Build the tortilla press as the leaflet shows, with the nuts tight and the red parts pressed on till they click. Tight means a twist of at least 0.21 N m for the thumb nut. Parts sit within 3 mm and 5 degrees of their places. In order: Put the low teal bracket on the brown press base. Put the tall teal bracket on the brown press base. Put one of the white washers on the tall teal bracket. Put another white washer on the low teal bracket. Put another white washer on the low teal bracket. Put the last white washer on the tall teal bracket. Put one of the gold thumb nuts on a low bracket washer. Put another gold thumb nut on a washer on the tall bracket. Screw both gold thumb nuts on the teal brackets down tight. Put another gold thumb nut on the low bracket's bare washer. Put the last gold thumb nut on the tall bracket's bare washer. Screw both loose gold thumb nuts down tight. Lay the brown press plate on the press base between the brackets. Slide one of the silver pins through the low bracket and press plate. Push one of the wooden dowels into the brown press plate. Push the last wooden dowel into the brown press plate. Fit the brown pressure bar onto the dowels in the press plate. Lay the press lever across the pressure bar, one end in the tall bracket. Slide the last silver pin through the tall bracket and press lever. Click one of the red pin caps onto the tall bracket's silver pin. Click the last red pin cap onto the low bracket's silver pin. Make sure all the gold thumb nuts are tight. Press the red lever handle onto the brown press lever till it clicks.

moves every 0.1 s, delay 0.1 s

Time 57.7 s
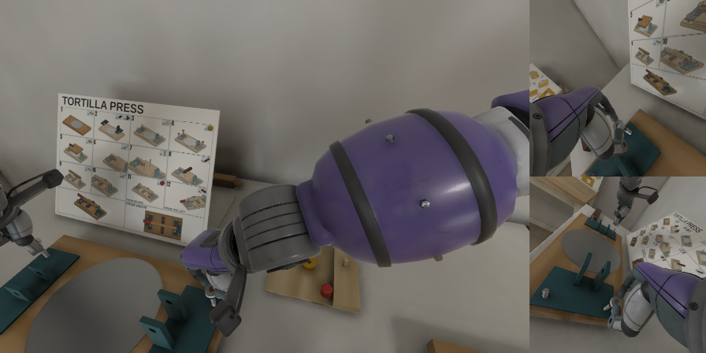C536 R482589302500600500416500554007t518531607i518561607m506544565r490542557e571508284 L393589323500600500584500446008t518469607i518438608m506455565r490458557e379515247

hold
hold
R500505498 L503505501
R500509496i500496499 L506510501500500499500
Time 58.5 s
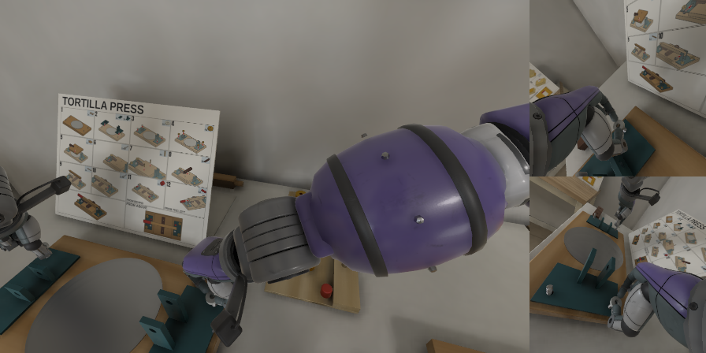C536 R482592301500600500416500554007t518531607i518561608m506544565r490542557e571511285 L395592323501600500584499446008t518469607i518438608m506455565r490458557e379517249

R499503502 L498503500
R499503501 L498503500
R500503501 L499503500
R500503500 L500504500
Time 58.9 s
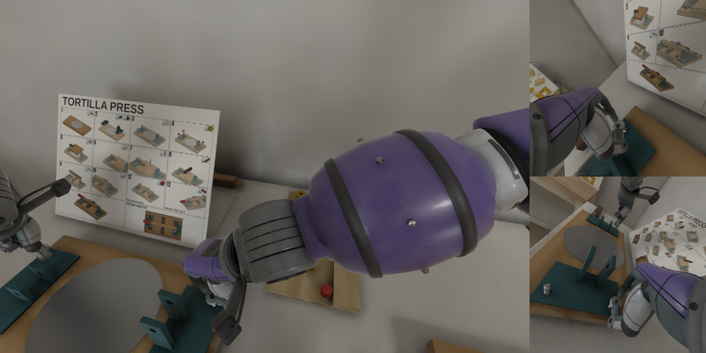C536 R482593302500600499416500554007t518531607i518561608m506544565r490542557e570512286 L394593323501600500584499446008t518469607i518438608m506455565r490458557e379517249

hold
hold
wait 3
L500499500
hold
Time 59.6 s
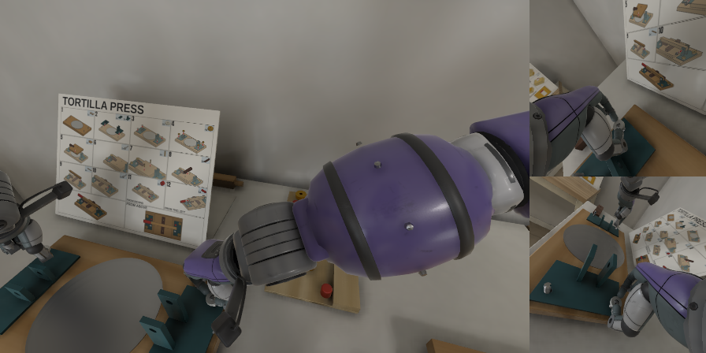C536 R482594302500600500416500554007t518531607i518561608m506544565r490542557e570513286 L394595323501600500584499446008t518469607i518438608m506455565r490458557e379518249

hold
hold
R500504500 L500504500
R500508500 L500508500
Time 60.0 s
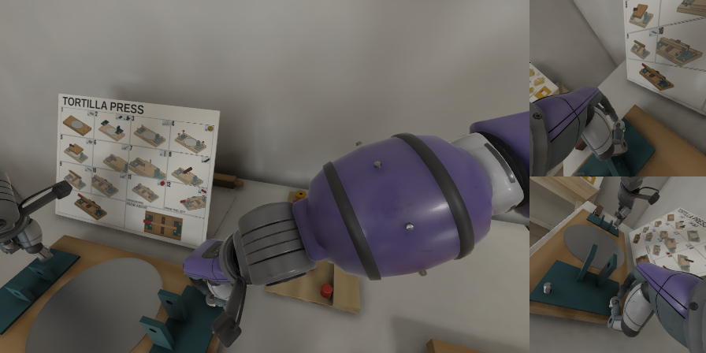C536 R482594302500600500416500554007t518531607i518561608m506544565r490542557e570513286 L394594323501600500584499446008t518469607i518438608m506455565r490458557e379518249

R500509500 L500508500
R500507500 L500507500
R500506500 L500505500
R500504500 L501504500
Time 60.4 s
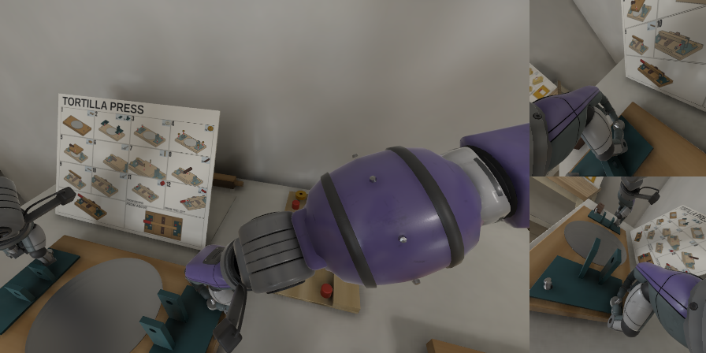C536 R482598302500600499416500554007t518531607i518561608m506544565r490542557e570516287 L394598323501600500584499446008t518469607i518438608m506455565r490458557e379519250

hold
L500501500
hold
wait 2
Rt499501499i501497499 Lt499499499i501504498
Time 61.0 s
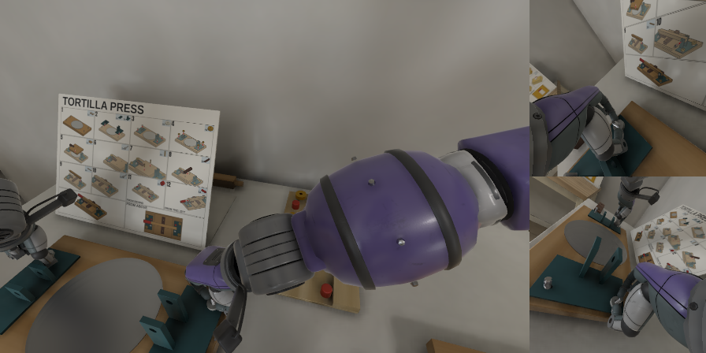C536 R481598302500600500416500554007t518531607i518561608m506544565r490542557e570517287 L394598323501600500584499446008t518469607i518438608m506455565r490458557e379519251

Ri500499500 Li500501500
Rt500499500i500501500 Lt500501500i500499500
Rt500498500 Lt500502500i500498500
Rt500497500i499502500 Lt500503500
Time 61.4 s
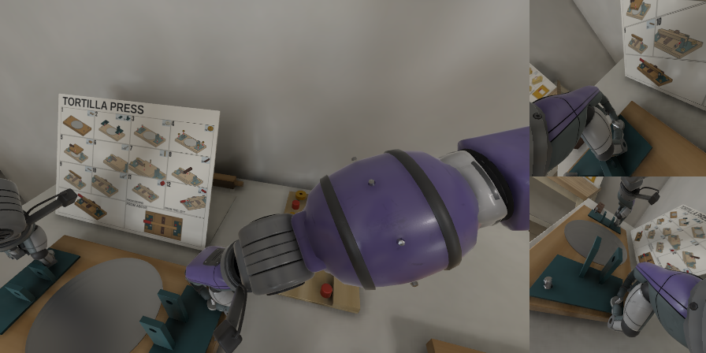C536 R482598302500600500416500554008t518530606i518562608m506544565r490542557e570517287 L394598323501600500584499446008t517470606i518438608m506455565r490458557e379519251

Rt500497500i499503500 Lt500503500i499497500
Rt500496500i500506500m500500502r500499502 Lt500504500i499495500m500501503r500501503
Rt499498500i499504500m500499505r500499505 Lt500502500m500501505r500501505
Rm500499507r500499505 Lm500500506r500502506
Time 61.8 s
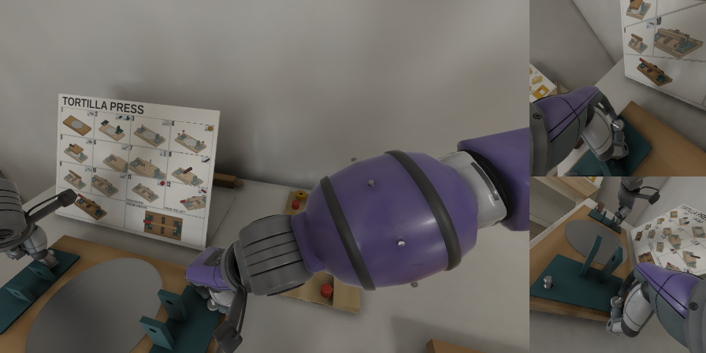C536 R482599302500600500416500554014t518526606i517566608m506544566r490542558e570517287 L394598323501600500584499446014t517474606i517434608m506456566r490459559e379519251

Ri500501500m500500506r500499506 Lm500500506r500501505
Rm500500504r500499505 Lr500500504
Rm500500503 Lm500501503
R500499500 L500499500
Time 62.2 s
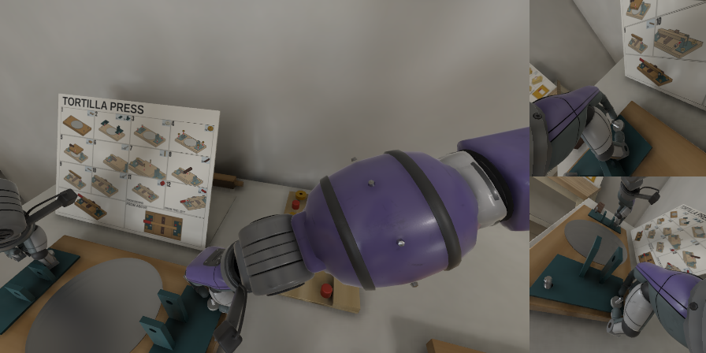C536 R482599302500600500416500554015t517526606i517568608m506544573r490540565e570517287 L394598323501600500584499446015t517474606i517432608m506456573r490460565e379519251

R500493500 L500493500r500500501
R500486500 L500486500
R501483500e501484497 L500483500
R500484500e500484496 L500483500e501496498
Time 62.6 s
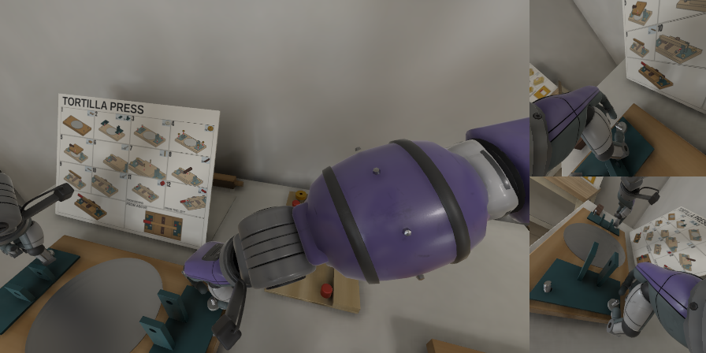C536 R482595302500600500416500554015t517526606i517568608m506543574r490540566e570515286 L394595323501600500584499446015t517474606i517432608m506457574r490459566e379518250

R500490500e500490498 L500490500e499499495
Re501496499
hold
hold
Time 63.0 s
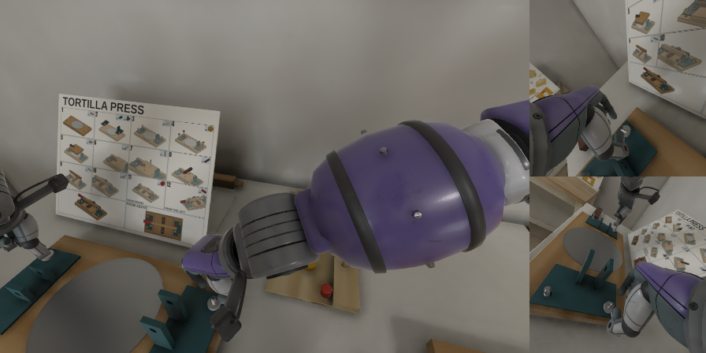C536 R482591302500600500416500554015t517526606i517568608m506543574r490540566e570510285 L394591323501600500584499446015t517474606i517432608m506457574r490459566e378517248

R512496503 L514498502500503500500t500502500i500499500
R526492507 L530494504500506500500
R541488510 L544487503500508500500
R550485512e537478475 L552482501500510500500
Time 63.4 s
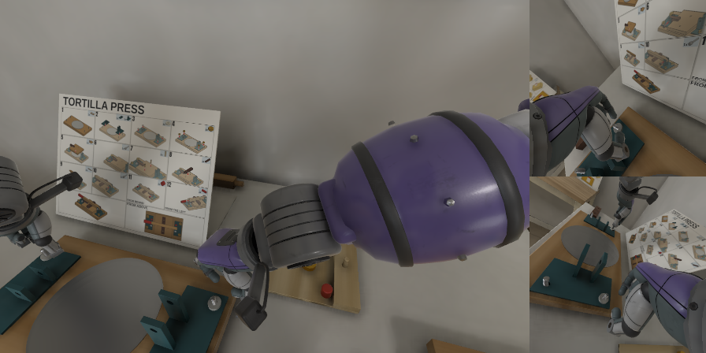C536 R489589304500600500416500554015t517526606i517568608m506543574r490540566e575508283 L403589324501600500581499441017t517476606i517431608m506457574r490459566e379519250

R554483512e537475470 L556477499500512500500
R554483512e537482468 L557475498500513500500
R553483513e542500468 L558475499500514500500
R551485513 L558477500500514500500
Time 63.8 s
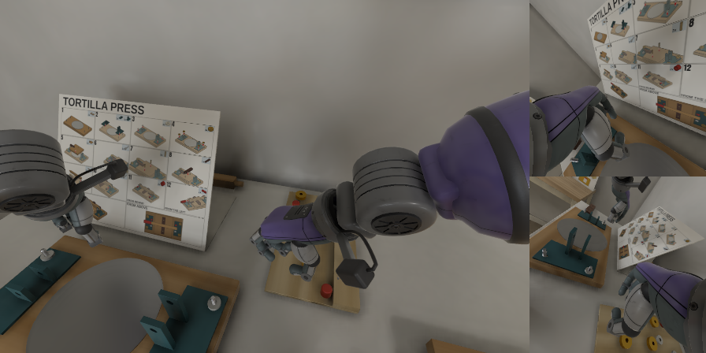C536 R513581310500600500416500555015t517526606i517568608m506543574r490540566e592500271 L427579324500600500569500427017t517476606i517431608m506457574r490459566e381528261

R550486512 L555480502500513500500
R549485511 L550483503499512500500e530518545
R552484512 L551485506499513500500e532501544
R556483513 L555487508500514500500e535490543
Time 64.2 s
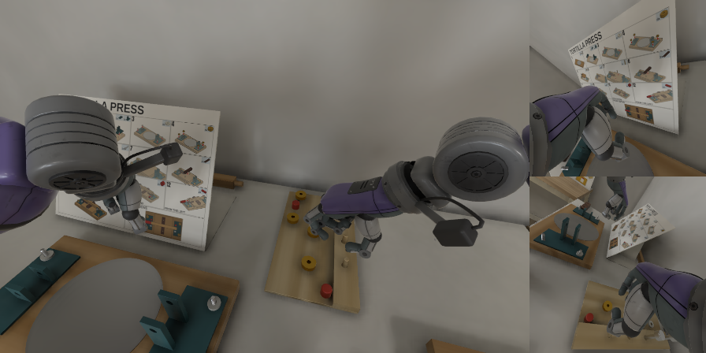C536 R534575315500600500416500555015t517526606i517568608m506543574r490540566e608505258 L450571325500600500553500415017t517476606i517431608m506457574r490459566e391540281

R558483513 L559491512500515500500e538485541
R558482514500500500500 L560495515500516499500e538479535
R556483514 L559500519500516499500e537475529
R554484513 L558504522500515499500e538479525
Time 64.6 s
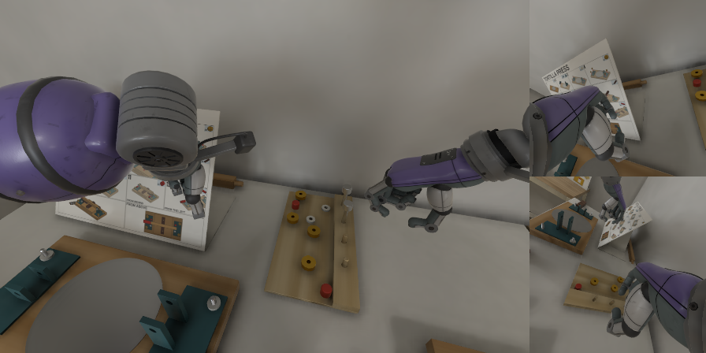C536 R559567321499600500416499555015t517526606i517568608m506543574r490540566e616511247 L476567331500600500532500405017t517476606i517431608m506457574r490459566e408534298

R547486511 L557509526500515500500e541492523
R535490509 L554514527500515499500e538504518
R521494505 L552518529501515499500
R508496502 L551521531501514499500
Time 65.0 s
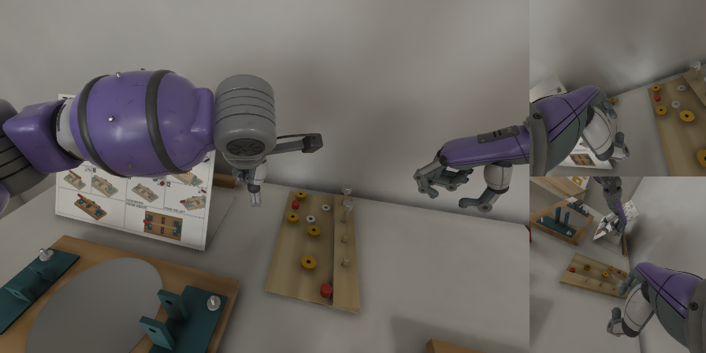C536 R578562325499600500416500555015t517526606i517568608m506543574r490540566e618513244 L500571342499600499510499401017t517476606i517431608m506457574r490459566e425529309

L549525531500513499500
L548529532500513498500
L546530531501512498500
L546530529501511499500
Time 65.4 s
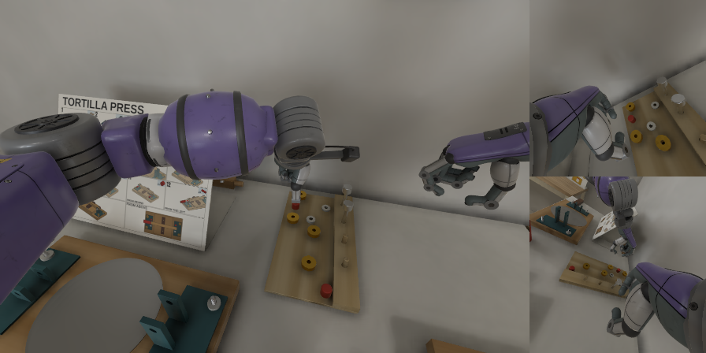C536 R579561326500600500416500554015t517526606i517568608m506543574r490540566e618513244 L524584357499600499488499401017t517476606i517431608m506457574r490459566e448536314

L540526523501509499500
L533522516501507499500
L520514509501504499500
L507506504
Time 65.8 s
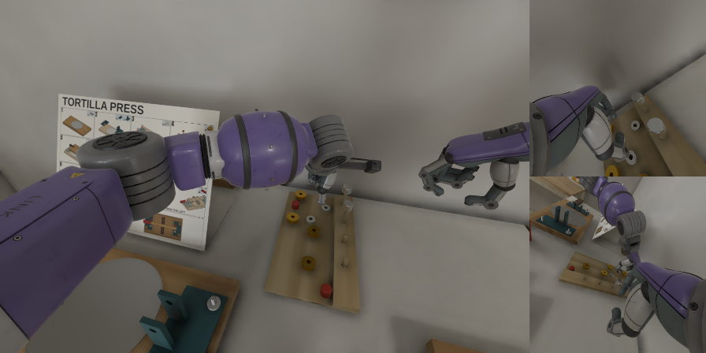C536 R579561326500600500416500555015t517526606i517568608m506543574r490540566e618512244 L538592364499600500478500402017t517476606i517431608m506457574r490459566e460540313

hold
hold
hold
hold
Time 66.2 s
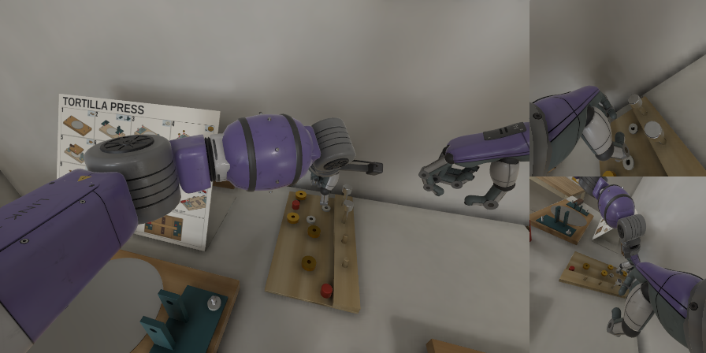C536 R579561326500600500416500555015t517526606i517568608m506543574r490540566e618513244 L539592365500600500478500403017t517476606i517431608m506457574r490459566e462541313

L500501500
hold
L500501500
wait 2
L503510501
L505519503499500500500
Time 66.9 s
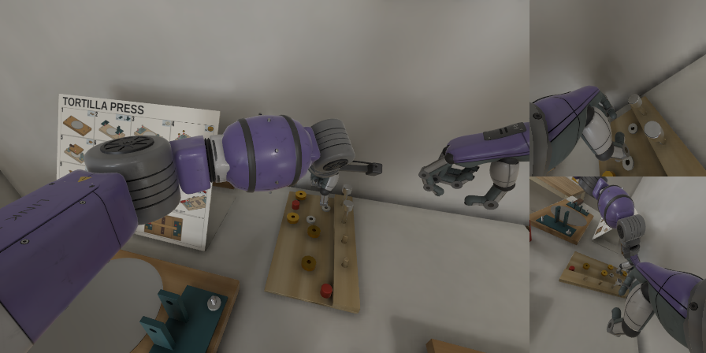C536 R579561326500600500416500555015t517526606i517568608m506543574r490540566e618513244 L539593365500600501478501403017t517476606i517431608m506457574r490459566e462541313

L506521503
L506519503
L504518501
L502514501
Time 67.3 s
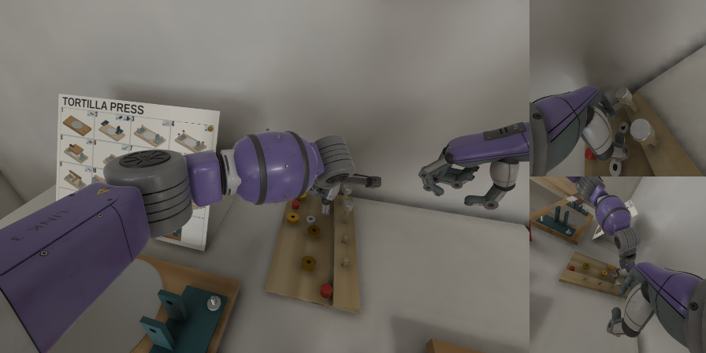C536 R579561326500600500416500555015t517526606i517568608m506543574r490540566e618513244 L541602366500600499478499403017t517476606i517431608m506457574r490459566e466545312

L501511500
L500508500
L500505500
hold
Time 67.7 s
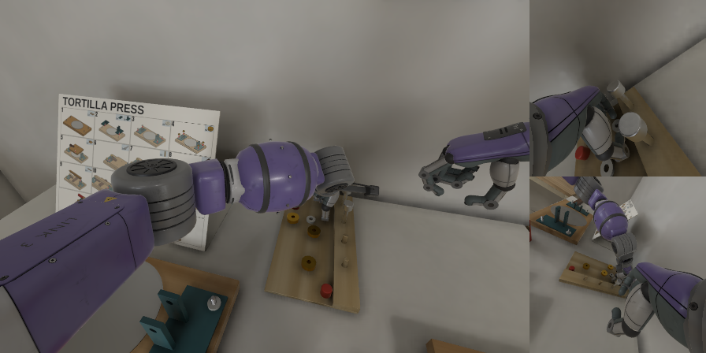C536 R579561326500600500416500555015t517526606i517568608m506543574r490540566e618513244 L542606366500600500478500403017t517476606i517431608m506457574r490459566e467548311

Li500499500
hold
Lt500497500i500502500
Lt500495500i500504501
hold
Lt500497500i500504501
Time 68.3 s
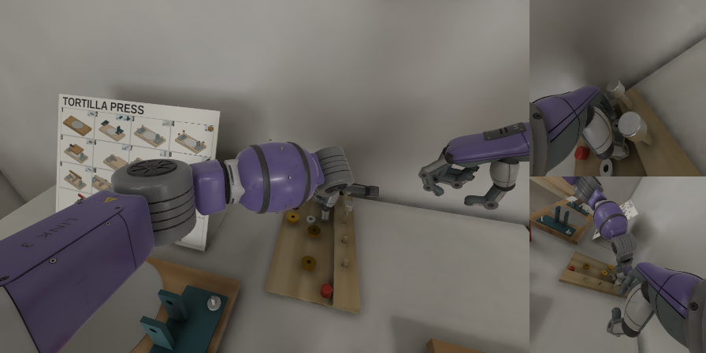C536 R579561326500600500416500555015t517526606i517568608m506543574r490540566e618513244 L542606366500600500478500403012t517472606i517434607m506457574r490459566e467548311

Lt500498500i501505500
Lt500498500i501505500
Lt500498500i501505500
Lt500501500i499500500
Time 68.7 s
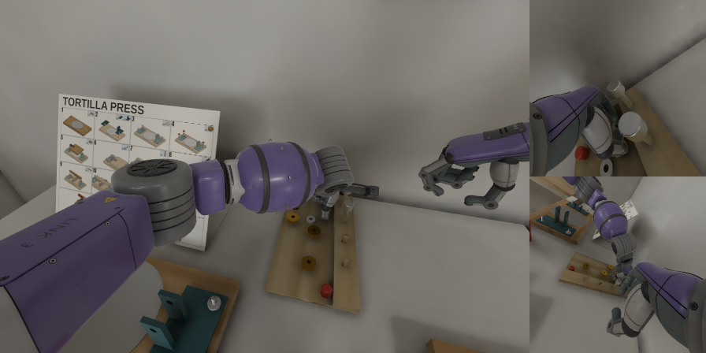C536 R579561326500600500416500555015t517526606i517568608m506543574r490540566e618513244 L542606366500600500478500403008t517470607i518438608m506457574r490459566e467548311

Lt500499499i500502499m500500498r500500498
Lt500498498m500500497r500500497
Lt501496498i501504499m500500497
Lm500500497r500500497
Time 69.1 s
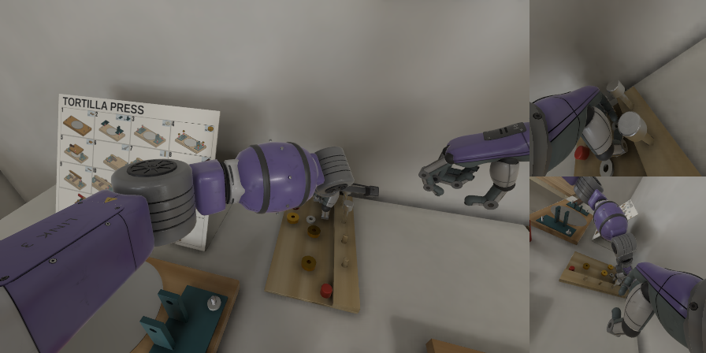C536 R579561326500600500416500555015t517526606i517568608m506543574r490540566e618513244 L542606366500600500478500403007t518470606i518438607m506457571r490459564e467548311

Lt500497499m500500497r500500497
Lm500500497
Lm500500497r500500497
hold
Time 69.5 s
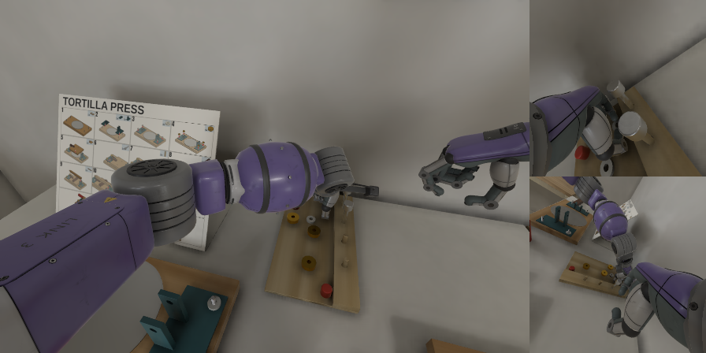C536 R579561326500600500416500555015t517526606i517568608m506543574r490540566e618513244 L542606366500600500478500403007t518469606i518438608m506457568r490459561e467548311

L500498500m500500497r500499498e500495501
L500494500
L500491501
L500490501m500499499r500499499
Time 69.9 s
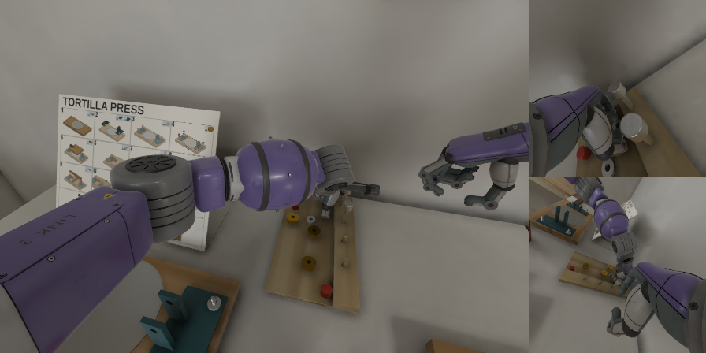C536 R579561326500600500416500555015t517526606i517568608m506543574r490540566e618513244 L542605366500600500478499403007t518469607i518438608m506457565r490459558e467547311

L500488500
L500483499
L499473494
L497464488
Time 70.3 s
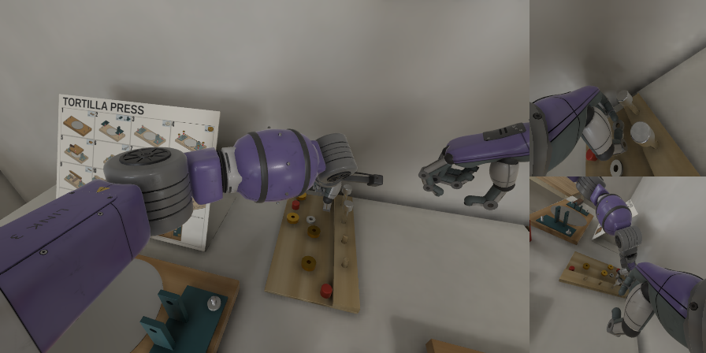C536 R579561326500600500416500555015t517526606i517568608m506543574r490540566e618513244 L541597365500600500478500403007t518469607i518438608m506456564r490458558e465543312

R500500500 L494459477e483479505
L491458467e480477505
L489460460e480480503
L489463457e484483502
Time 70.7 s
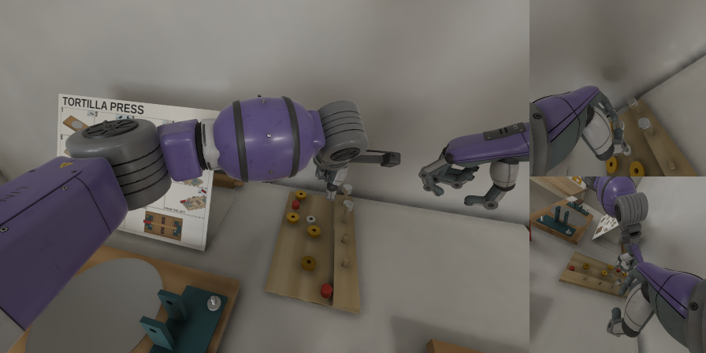C536 R579561326500600500416500555015t517526606i517568608m506543574r490540566e618512244 L539580354500600500478500403007t518469607i518438608m506456564r490458558e459536314

L489464458e487482501
L490468461e491484500
L492471468e494486500
L494480478e497490500
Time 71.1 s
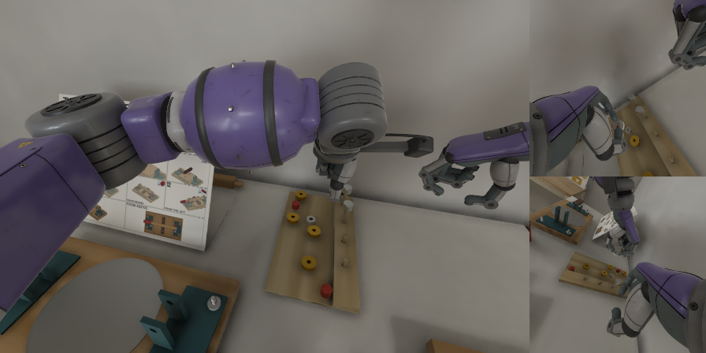C536 R579561326500600500416500555015t517526606i517568608m506543574r490540566e618513244 L534565337501600501477501403007t518469607i518438608m506456564r490458558e453529314

L497489488e500494500
Le500497500
hold
hold
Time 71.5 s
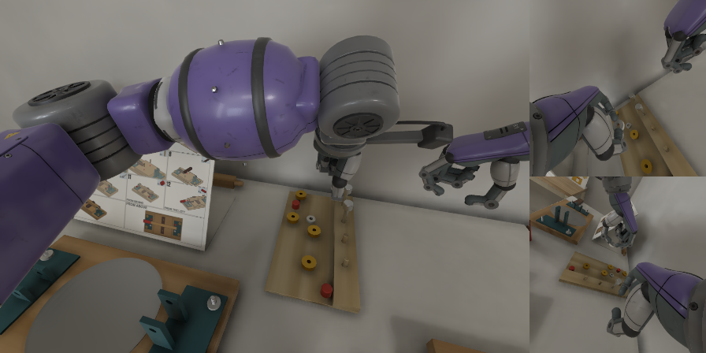C536 R579561326500600500416500555015t517526606i517568608m506543574r490540566e618512244 L533561332500600500478500403007t518469607i518438608m506456564r490458558e453525314

hold
hold
B498500505
B494500518
B488500536
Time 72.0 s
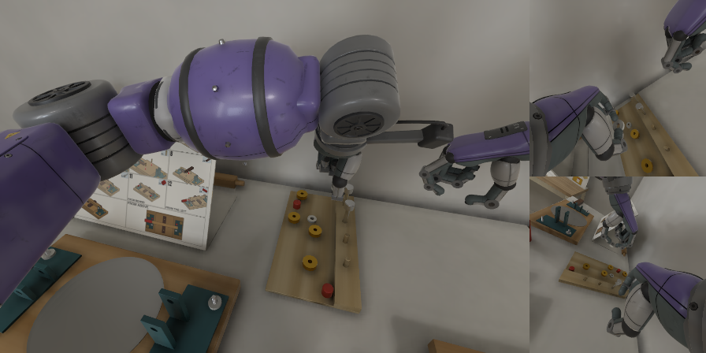C536 R578561326500600500416500555015t517526606i517568608m506543574r490540566e618512243 L533561332500600500478499403007t518469607i518438608m506456564r490458558e453525315

B483500551
B479499559
B479499560
B482499553
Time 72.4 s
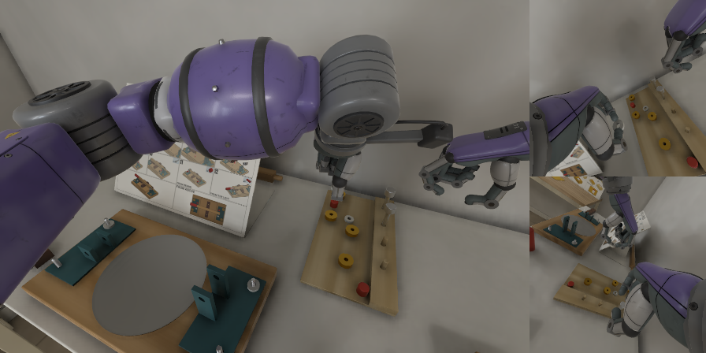C536 R579561326500600500416500554015t517526606i517568608m506543574r490540566e619512242 L533561332500600500478500403007t518469607i518438608m506456564r490458558e456525316

B487500541
B493500522
hold
hold
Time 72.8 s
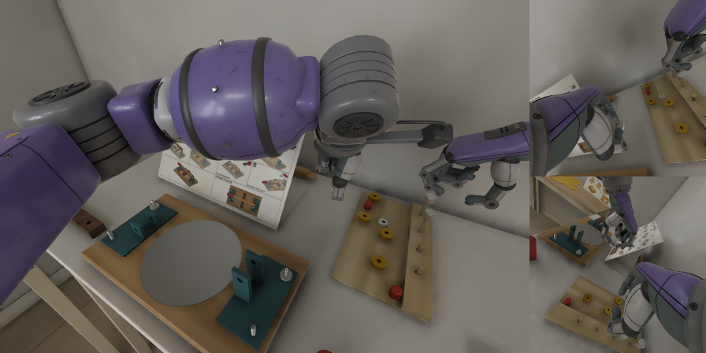C536 R579561326500600500416500555015t517526606i517568608m506543574r490540566e618512244 L533561332500600500478500403007t518469607i518438608m506456564r490458558e453525314

hold
hold
hold
hold
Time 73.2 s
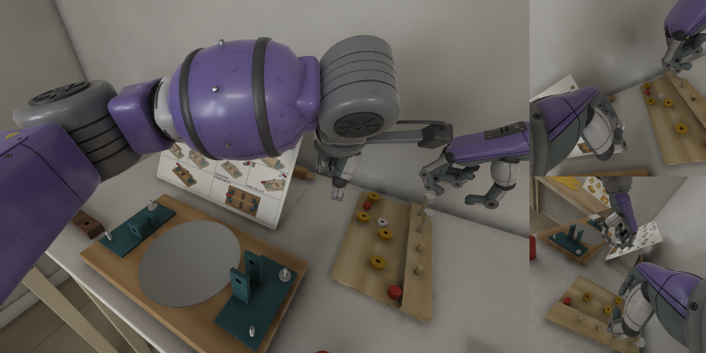C536 R579561326500600500416500555015t517526606i517568608m506543574r490540566e618512244 L533561332500600500478500403007t518469607i518438608m506456564r490458558e453525314

hold
R500499511500503500500 L487502501500501500500
R500498524500506500500 L472504501
R498504536500509500500 L457505502500502500500
R498514542500511500500 L448504502500504500500
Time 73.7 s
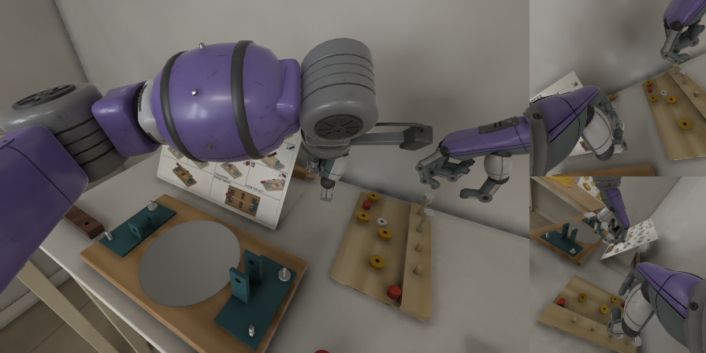C536 R578560331500600500419500558015t517526606i517568608m506543574r490540566e616512248 L527562332500600500477500403007t518469607i518438608m506456564r490458558e446527314

R499530539500511499500e483508529 L443503502500504500500e438503483
R500545531501509499500e486515524 L440504502499504500500e438503476
R500552524501507500500e489522520 L440504502499504500500e437503469
R500552519501506500500 L440506502500504500500
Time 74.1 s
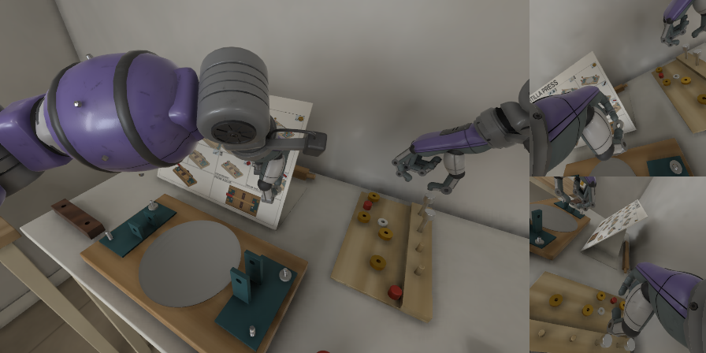C536 R578572347500600499428500570015t517526606i517568608m506543574r490540566e609516260 L503563333500600500471500404007t518469607i518438608m506456564r490458558e421529306

R500542515501504499500 L441508503500504501500
R500533511501502499500 L440511502500505501500
R500518506 L440513502500505500500
R500506501500501500500 L441515502499504500500
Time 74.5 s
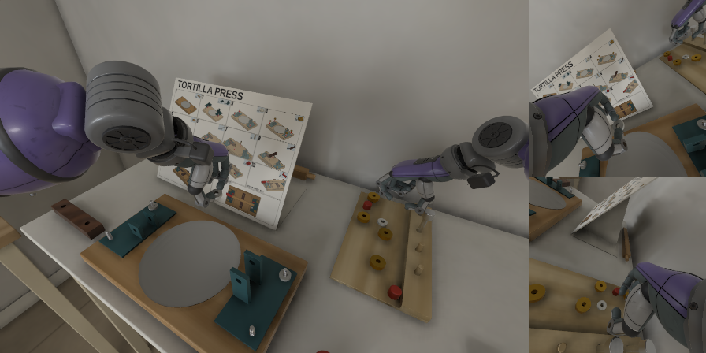C536 R578592354500600500433500574015t517526606i517568608m506543574r490540566e604527267 L474568334500600500464500407007t518469607i518438608m506456564r490458558e392531282

L441517502499504500500
L443519502500504500500
L444521503500503500500
L443523503500503500500
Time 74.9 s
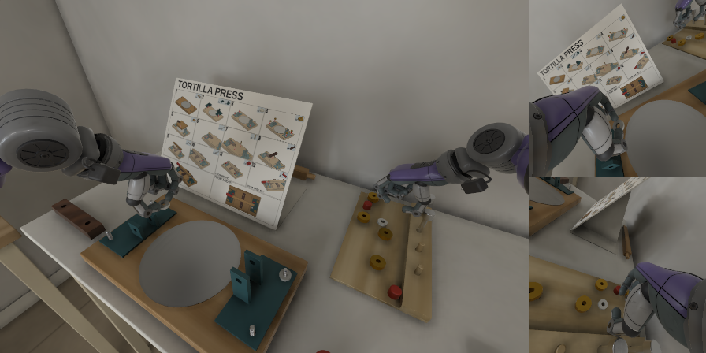C536 R578592354500600500433500575015t517526606i517568608m506543574r490540566e604527267 L448576335500600500458500409007t518469607i518438608m506456564r490458558e381528261

L447524502500504500500
L450523501500504501500e494497477
L458519501
L469513501501501500500
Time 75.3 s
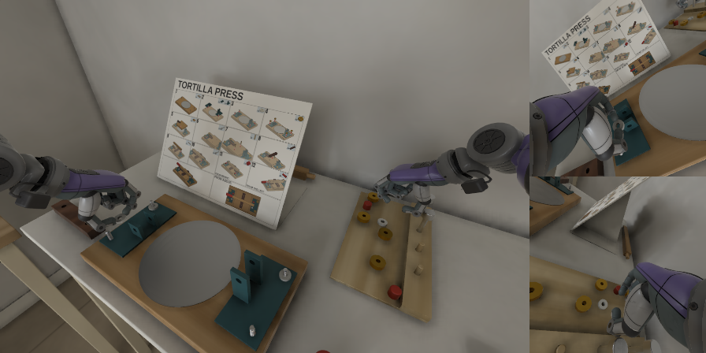C536 R578592354500600500433500575015t517526606i517568608m506543574r490540566e604527267 L428585335500600499454500411007t518469607i518438608m506456564r490458558e378526251

L483508501
hold
hold
Lt500498499i500505497
